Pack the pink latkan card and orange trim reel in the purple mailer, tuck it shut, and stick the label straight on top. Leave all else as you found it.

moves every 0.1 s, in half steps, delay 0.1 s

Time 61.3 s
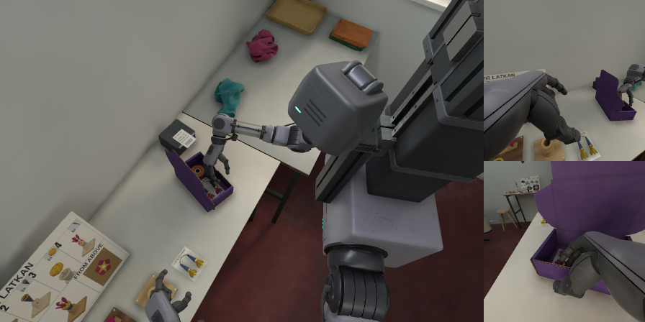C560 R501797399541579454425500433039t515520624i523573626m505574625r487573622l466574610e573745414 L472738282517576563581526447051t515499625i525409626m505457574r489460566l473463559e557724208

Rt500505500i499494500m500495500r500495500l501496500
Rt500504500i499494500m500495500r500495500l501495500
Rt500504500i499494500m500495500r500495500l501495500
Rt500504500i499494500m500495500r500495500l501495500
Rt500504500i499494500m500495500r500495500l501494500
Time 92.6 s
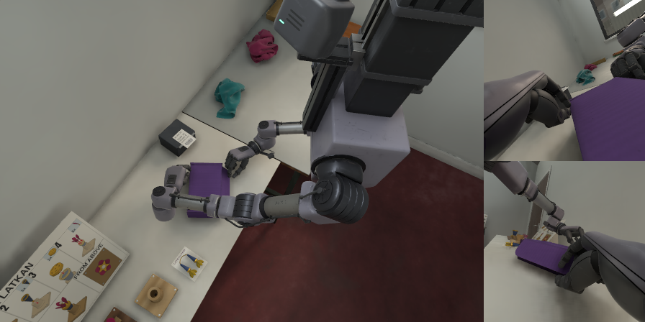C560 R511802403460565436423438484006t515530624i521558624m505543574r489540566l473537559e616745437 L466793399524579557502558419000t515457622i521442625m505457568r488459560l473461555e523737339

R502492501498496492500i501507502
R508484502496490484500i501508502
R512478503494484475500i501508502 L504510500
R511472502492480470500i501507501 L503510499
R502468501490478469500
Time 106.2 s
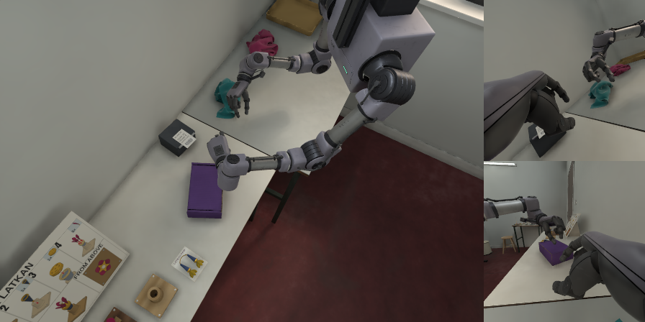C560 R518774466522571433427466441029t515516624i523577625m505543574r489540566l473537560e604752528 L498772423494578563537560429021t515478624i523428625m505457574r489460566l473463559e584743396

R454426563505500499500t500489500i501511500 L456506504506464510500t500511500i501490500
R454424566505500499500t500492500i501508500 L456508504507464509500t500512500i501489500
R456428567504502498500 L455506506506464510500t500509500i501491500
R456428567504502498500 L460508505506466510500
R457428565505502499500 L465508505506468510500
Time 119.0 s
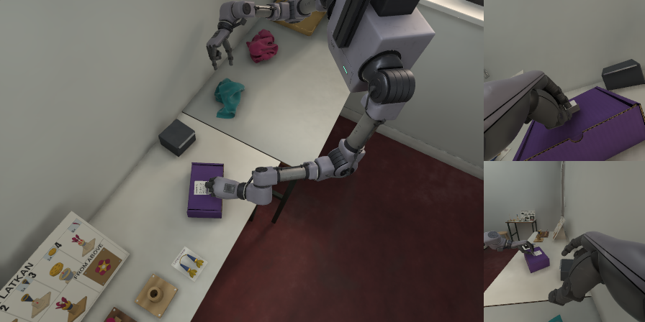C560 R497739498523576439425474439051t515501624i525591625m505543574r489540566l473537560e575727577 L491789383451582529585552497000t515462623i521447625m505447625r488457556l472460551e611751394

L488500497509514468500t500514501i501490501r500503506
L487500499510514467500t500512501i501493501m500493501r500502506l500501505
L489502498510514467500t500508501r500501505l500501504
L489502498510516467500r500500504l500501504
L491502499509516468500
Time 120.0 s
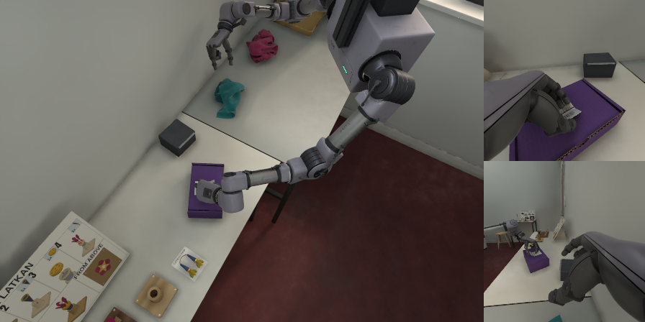C560 R497738498523576439425474439051t515501624i525591625m505543574r489540566l473537560e575727577 L488790384507587549598504480029t515479624i522435626m505435625r489460566l473462559e582739386

Lt500487497i500506498m500506498r500500497l500500497
Lt500489498r500500497
Lt500493498i500504499m500504499r500500497l500500498
Lt499504502i501494502m500494502r500500503l500500503
Lt499506503
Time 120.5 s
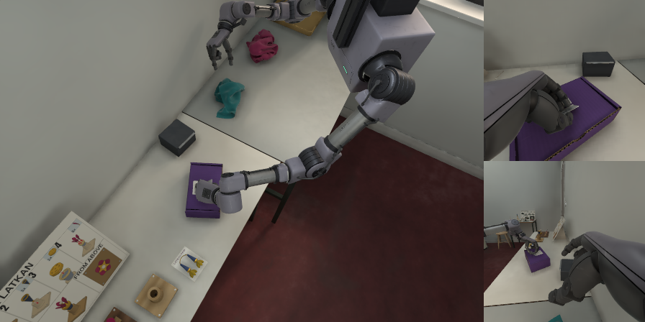C560 R497739498523576439425474439051t515501624i525591625m505543574r489540566l473537560e575727577 L489790384509587549598502479010t516467622i521442623m505442623r489460562l473462556e581739386

Lt499508500i500501499m500501499r500500499l500500499
Lt498510501m500503499
Lt498513501
Lt498513501
Lt498513500i500501500
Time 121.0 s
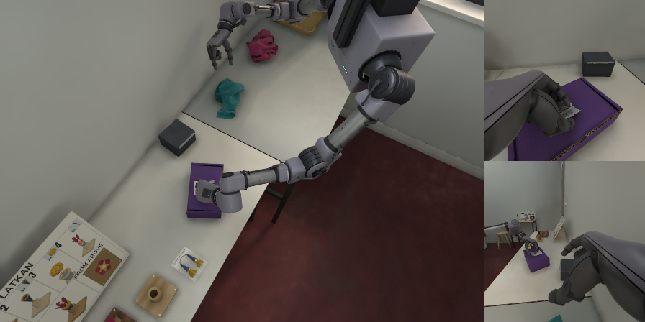C560 R497739498523576439425474439051t515501624i525591625m505543574r489540566l473537560e575727577 L489790384508587549598502479023t513479625i522441623m505441623r489460562l473462556e581739386

Lt498510500
Lt499504501
Lt500501501
Lt500502501
Lt500504500
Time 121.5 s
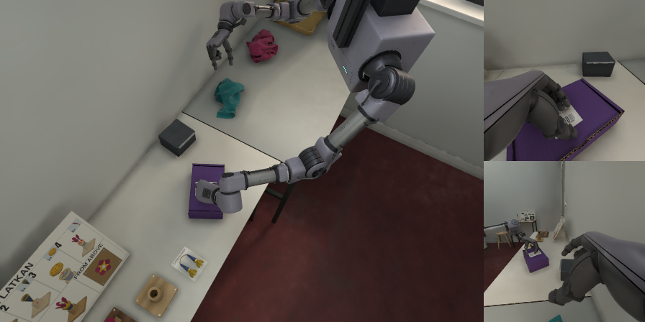C560 R497739498523576439425474439051t515501624i525591625m505543574r489540566l473537560e575727577 L489790384508587549598502479035t511492625i521442623m505442623r489460562l473462556e581739386

Lt499505500
Lt499506499
Lt499505499
L502496501t499505499
L504488500
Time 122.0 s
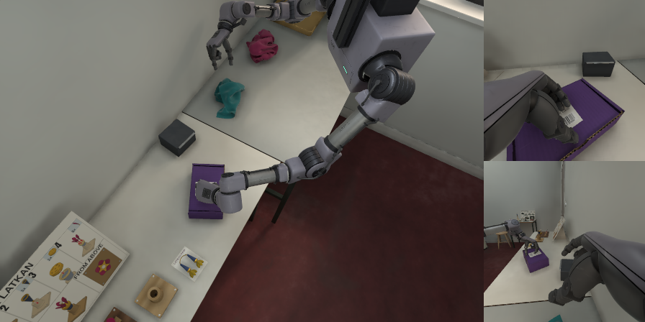C560 R497739498523576439425474439051t515501624i525591625m505543574r489540566l473537560e575727577 L489790384508587549598502479043t510500625i521442623m505442623r489460562l473462556e581739386

L514484499t500502500
L532490500t500502500
L543500502t500502500
L536510502t500504499
L518514501t499504499
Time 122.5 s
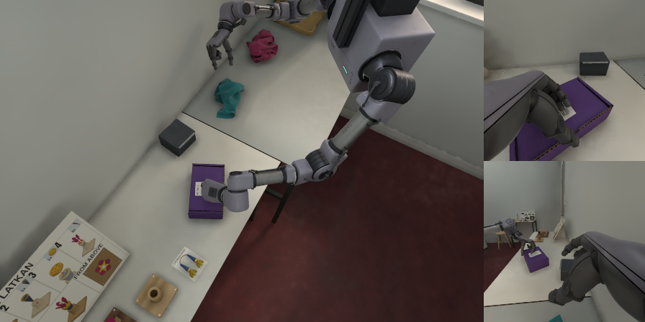C560 R497739498523576439425474439051t515501624i525591625m505543574r489540566l473537560e575727577 L495788384508587549598502479048t510504625i521442623m505442623r489460562l473462556e588742385

L505510499
L501506498
hold
hold
hold
L500496500t506484501i502476503m500473503r500500505l500500504
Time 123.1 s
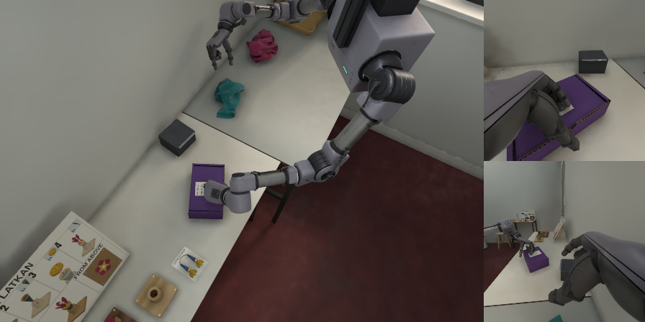C560 R497739498523576439425474439051t515501624i525591625m505543574r489540566l473537560e575727577 L496790384508587549598502479051t509508624i521442623m505442623r489460562l473462556e590743385

L500488500t506487501i502475503m500474503
L504474500502500501500t505492500i502475501m500477501r500500503
L511458502m500490499
L522442501504500505500
L531428502508500507500
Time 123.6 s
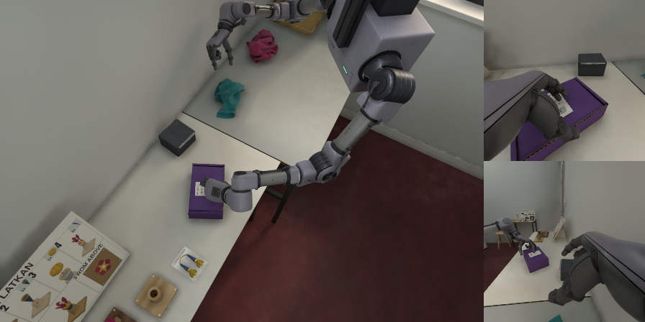C560 R497739498523576439425474439051t515501624i525591625m505543574r489540566l473537560e575727577 L497785384508586550598503479068t515495625i524413626m505413626r489460566l473462560e592743384

L546420501509502508500
L553412501510502511500
L556410503512502512500
L558408504514502513500
L558406504514502513500
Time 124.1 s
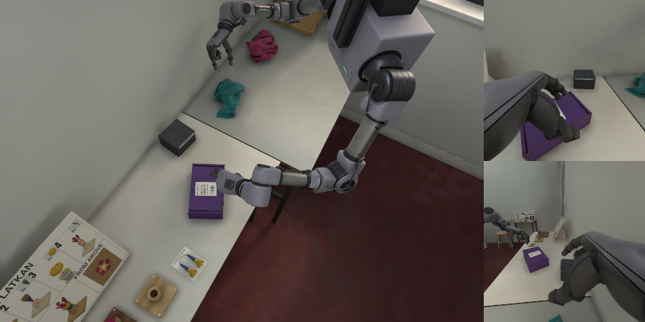C560 R497738498523576439425474439051t515501624i525591625m505543574r489540566l473537560e575727577 L508764385501583555597513479070t515496625i524411626m505411625r489460566l473462560e607743374

L556410503513502510500
L552420503513502510500
L543432502511502509500
L531452502509502505500
L520468502505502503500
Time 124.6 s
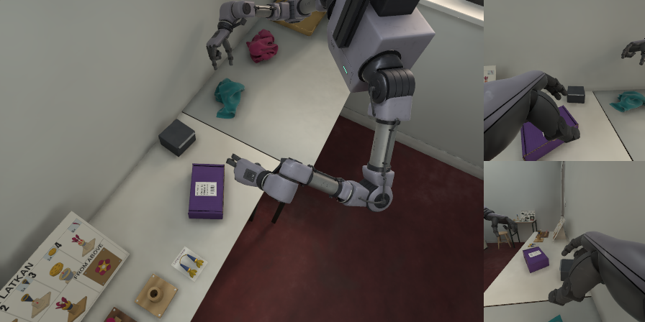C560 R497739498523576439425474439051t515501624i525591625m505543574r489540566l473537560e575727577 L522743386494578562595524479070t515496625i524411626m505411625r489460566l473462560e627730352

L508484502503500502500
hold
L500500500
hold
hold
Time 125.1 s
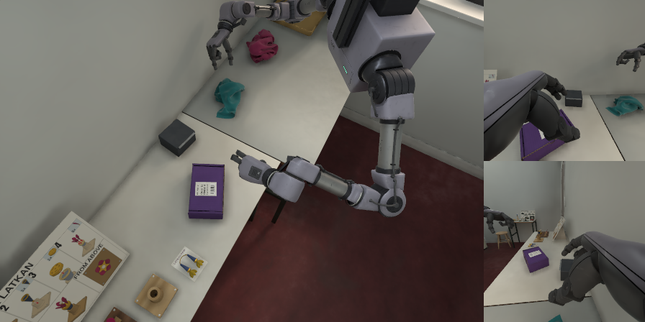C560 R497739498523576439425474439051t515501624i525591625m505543574r489540566l473537560e575727577 L524738386493576564595525480070t515496625i524411626m505411625r489460566l473462560e630724347

hold
hold
hold
hold
hold
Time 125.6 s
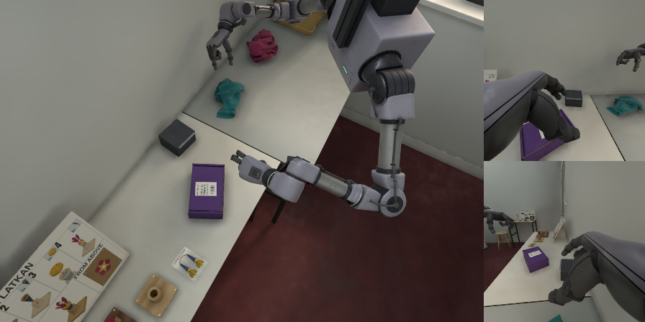C560 R497739498523576439425474439051t515501624i525591625m505543574r489540566l473537560e575727577 L524739386493576564595525480070t515496625i524411626m505411625r489460566l473462560e630724347

hold
hold
hold
hold
hold
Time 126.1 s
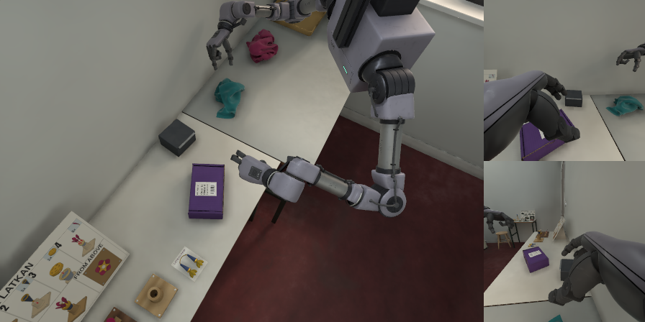C560 R497739498523576439425474439051t515501624i525591625m505543574r489540566l473537560e575727577 L524739386493576564595526480070t515496625i524411626m505411625r489460566l473462560e630724347

done
